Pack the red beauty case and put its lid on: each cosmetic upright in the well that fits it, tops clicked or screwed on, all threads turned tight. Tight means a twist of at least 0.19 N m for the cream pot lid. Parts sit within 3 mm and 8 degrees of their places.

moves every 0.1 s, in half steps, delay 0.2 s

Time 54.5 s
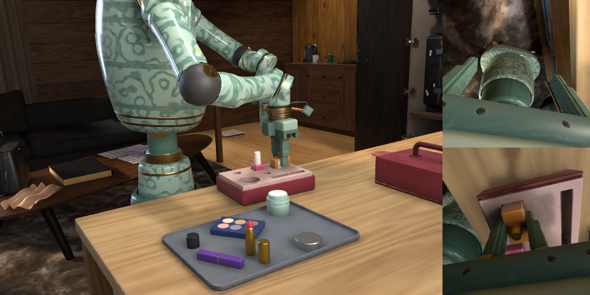C514 R533582541500600500544500410027e484519488 L531569608500600500503500400110e516513679

hold
R500504500500500500538
hold
hold
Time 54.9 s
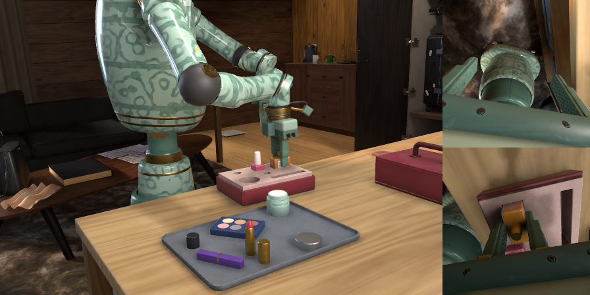C514 R533582541501600500544499410027e484519488 L531569608500600500503500400110e516513679

hold
R499496499
R499472499
R499448496
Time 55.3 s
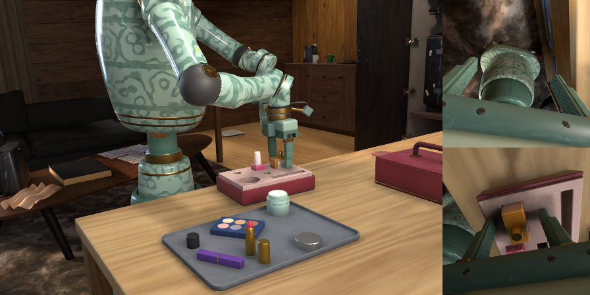C514 R533582541500600500544500410065e484519488 L531569608500600500503500400110e516513679

R495442473
R489450445500502500500e483454454
R486478424
R484504410500504503500
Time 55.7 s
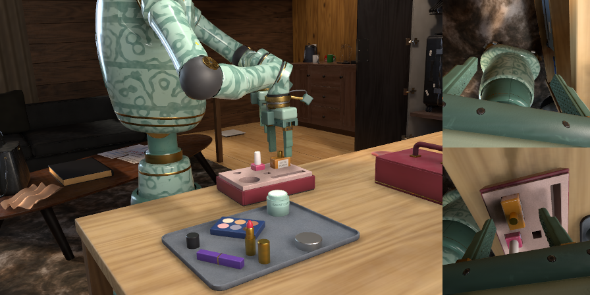C514 R532572538501600500544499410065e485514483 L531569608500600500503500400110e516513679

R485516404
R485518404500502500500
R485516404499502499500
R485516404500504500500
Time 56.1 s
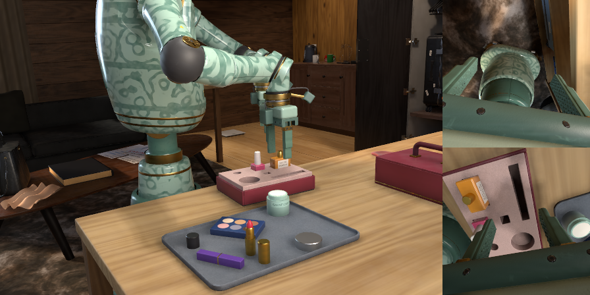C514 R529570519500600500542500409065e476503473 L531569608500600500503500400110e516513679

R485518407500504500500
R484520410
R488528423500502500500
R491536441
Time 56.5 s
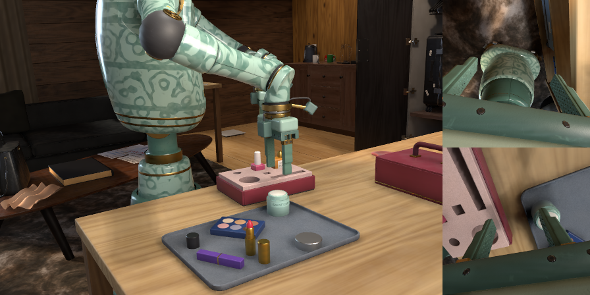C514 R526574498500600500540500408065e468491466 L531569608500600500503500400110e516513679

R495526467
R496510490
hold
hold
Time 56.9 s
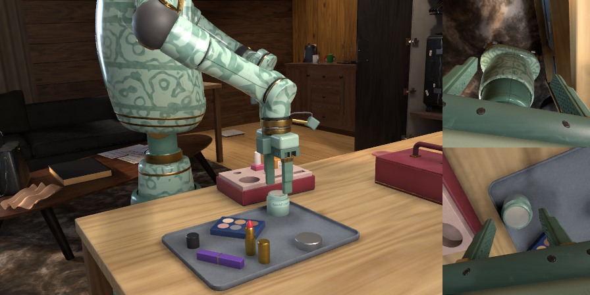C514 R524580485500600500539500408065e467487465 L531569608500600500503500400110e516513679

R499522501499502499500
R499542501
R499546501
R501536501
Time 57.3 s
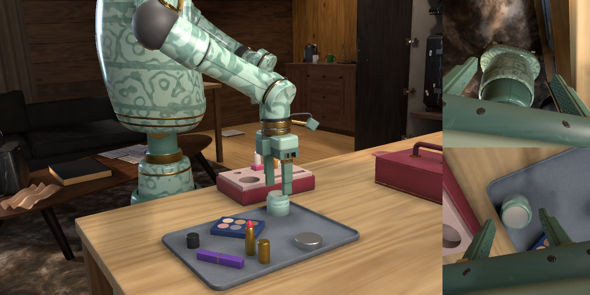C514 R524581485500600500539500408065e466488465 L531569608500600500503500400110e516513679

R501520501
R500508500
hold
hold
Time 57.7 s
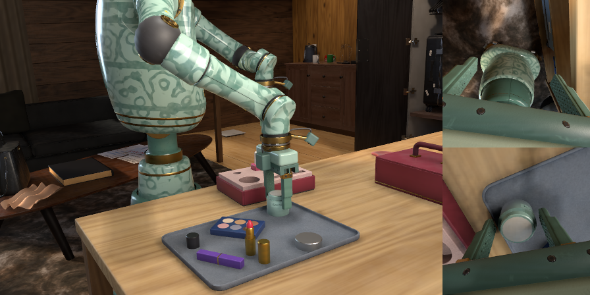C514 R524589486500600500538500408065e466495467 L531569608500600500503500400110e516513679

R500502500500500500460
R500502500500500500460
R500502500500500500460
R500502500500500500490
